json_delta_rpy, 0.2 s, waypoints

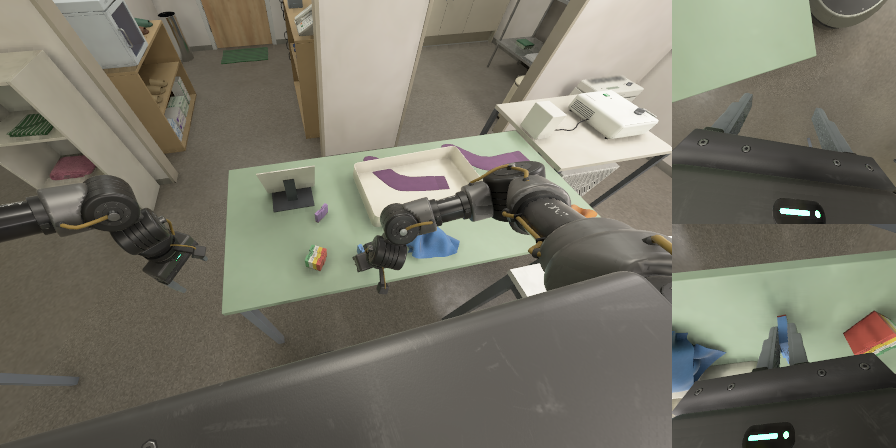R 427 -194 824, 35 4 -93, -11 99 0, 12. L 468 296 919, 0 0 -100, -84 54 0, 84. Base. Head -14 56. Camera 120 -16 1544, 54 -14 -83, -24 -97 0

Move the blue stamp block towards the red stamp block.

{"right": {"position": {"x": -0.4, "y": 0.2, "z": -8.9}, "rotation": {"roll": 0.1, "pitch": -0.1, "yaw": 0.2}, "grip": 0.00}, "left": {"position": {"x": -0.4, "y": -1.1, "z": 0.3}, "rotation": {"roll": 0.3, "pitch": -0.3, "yaw": -0.2}}, "head": {"pan": 0.1, "tilt": -0.1}}
